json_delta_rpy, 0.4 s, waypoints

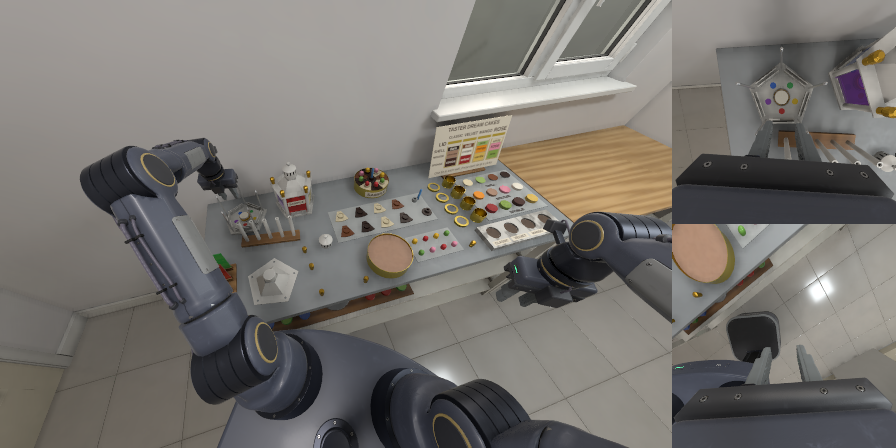R 301 -308 314, 0 0 -100, 0 -100 0, 35. L 532 544 195, 20 7 -98, 36 -93 1, 32. Base. Head 14 52. Camera 45 19 787, 60 15 -79, 24 -97 0

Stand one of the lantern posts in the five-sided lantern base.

{"right": {"position": {"x": -0.3, "y": -0.8, "z": -0.1}, "rotation": {"roll": 0.0, "pitch": -0.1, "yaw": -0.1}}, "left": {"position": {"x": -62.0, "y": -41.0, "z": -10.0}, "rotation": {"roll": 5.4, "pitch": -13.3, "yaw": -29.8}}, "base": {"forward": -0.5, "left": -0.8, "turn_left": 0.0}}
